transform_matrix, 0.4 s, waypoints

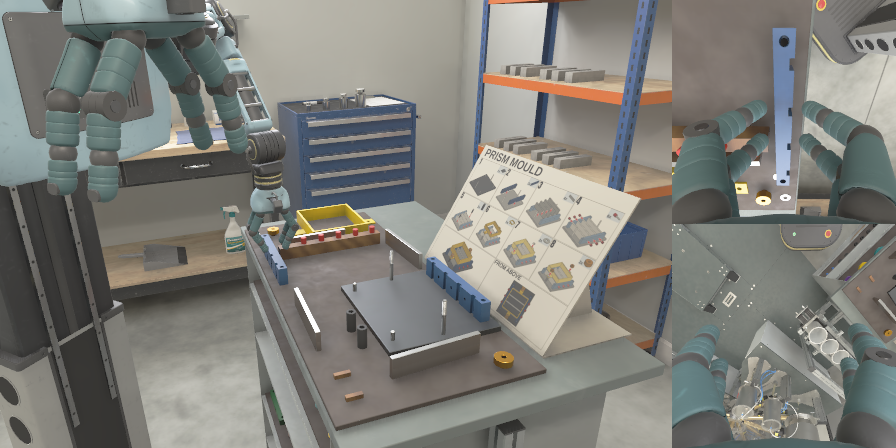R 429 -194 456, 0 0 -100, 0 100 0, 112, tips 19 -66 131, 19 66 131, -19 66 131, -19 -66 131. L 82 420 78, 0 0 -100, -70 -72 0, 30, tips 18 23 131, 19 -23 131, -19 -23 131, -19 23 131. Base. Camera 709 -457 539, -44 82 -37, 89 46 -3
right matrix: -1.000 0.002 0.001 0.429 0.002 1.000 -0.001 -0.194 -0.001 -0.001 -1.000 0.456; gripper: 0.112; thumb: 0.019 -0.066 0.131; index: 0.019 0.066 0.131; middle: -0.019 0.066 0.131; ring: -0.019 -0.066 0.131
left matrix: 0.717 -0.697 -0.002 0.082 -0.697 -0.717 0.002 0.420 -0.003 0.000 -1.000 0.078; gripper: 0.030; thumb: 0.018 0.023 0.131; index: 0.019 -0.023 0.131; middle: -0.019 -0.023 0.131; ring: -0.019 0.023 0.131
base: 0.000 0.000 0.000

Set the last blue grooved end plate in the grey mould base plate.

right matrix: -1.000 0.002 0.002 0.428 0.002 1.000 -0.001 -0.195 -0.002 -0.001 -1.000 0.456
left matrix: 0.717 -0.697 0.000 0.081 -0.697 -0.717 0.001 0.423 -0.001 -0.001 -1.000 0.045; gripper: 0.031; ring: -0.019 0.024 0.131
